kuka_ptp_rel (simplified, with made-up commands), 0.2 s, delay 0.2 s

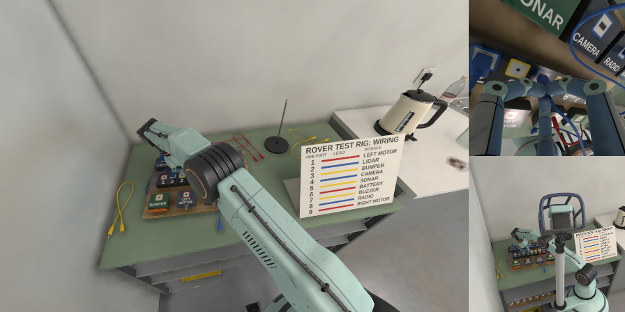R joints -33 63 43 -20 79 132, 572 299 927, 3 -33 -94, -5 -94 33, 3, tips 0 -10 132, 10 1 133, -9 2 133. Torso joints 302. Base. Camera 47 195 1554, 67 -12 -73, -18 -98 0

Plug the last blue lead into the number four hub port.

PTP_REL {A1 -0.05, A2 -0.81, A3 0.85, A4 0.01, A5 -0.04, A6 0.07}
GRIP(35.8)
SET_thumb({thumb_x 0.0, thumb_y -3.7, thumb_z -1.1})
SET_index({index_x 0.5, index_y 0.9, index_z -0.1})
SET_middle({middle_x 0.3, middle_y 0.0, middle_z -1.0})
